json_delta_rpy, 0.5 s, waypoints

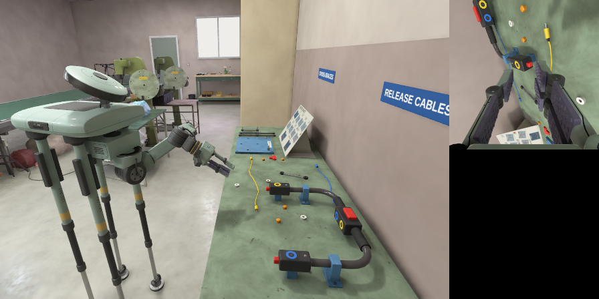R 701 56 183, 78 24 -57, -60 9 -79, 30. Base. Camera 1037 -823 633, -34 87 -36, 93 36 -2

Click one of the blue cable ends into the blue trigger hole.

{"arm": {"position": {"x": 1.0, "y": 0.5, "z": -0.9}, "rotation": {"roll": -0.1, "pitch": 0.1, "yaw": 0.0}}, "base": {"forward": 115.5, "left": 29.5, "turn_left": 8.5}}
